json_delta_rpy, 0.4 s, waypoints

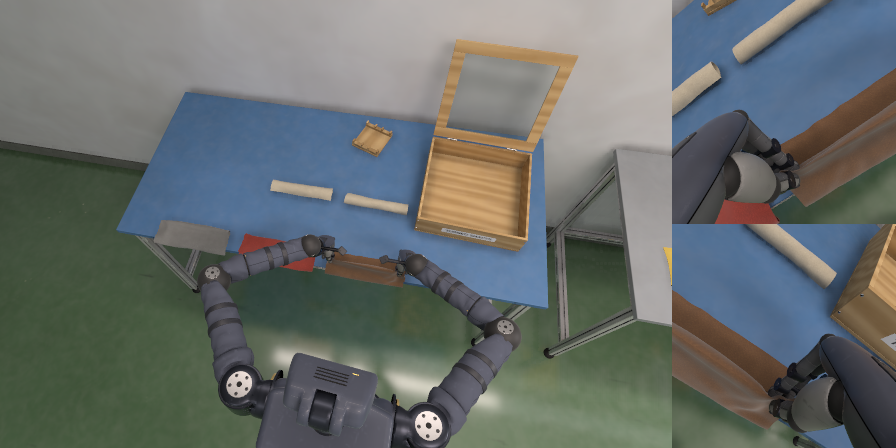R 586 -127 917, -22 12 -97, 97 6 -22, 0, tips 14 37 125, 22 49 125, 5 50 126, -13 47 122, -28 49 110. L 588 128 920, -23 -12 -97, -97 7 22, 0, tips 16 -39 126, 22 -50 126, 4 -47 126, -13 -47 122, -27 -49 110. Base. Camera 4 -65 2341, 45 12 -88, 20 -98 -4

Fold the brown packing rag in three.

{"right": {"position": {"x": -25.1, "y": -0.1, "z": 18.8}, "rotation": {"roll": -0.2, "pitch": -14.2, "yaw": 0.1}, "thumb": {"thumb_x": 3.0, "thumb_y": 22.0, "thumb_z": -8.0}, "index": {"index_x": -2.3, "index_y": -11.1, "index_z": -4.3}, "middle": {"middle_x": 0.1, "middle_y": -6.0, "middle_z": -2.9}, "little": {"little_x": -0.2, "little_y": 0.9, "little_z": 0.0}}, "left": {"position": {"x": -25.4, "y": 1.1, "z": 18.3}, "rotation": {"roll": 0.2, "pitch": -14.4, "yaw": 0.1}, "thumb": {"thumb_x": 0.8, "thumb_y": -23.3, "thumb_z": -8.7}, "index": {"index_x": -1.7, "index_y": 9.6, "index_z": -4.5}, "middle": {"middle_x": 0.3, "middle_y": 4.5, "middle_z": -2.6}, "ring": {"ring_x": 0.0, "ring_y": -0.4, "ring_z": 0.0}, "little": {"little_x": -0.4, "little_y": -0.5, "little_z": -0.1}}, "base": {"forward": -0.1, "left": 0.0, "turn_left": 0.0}}
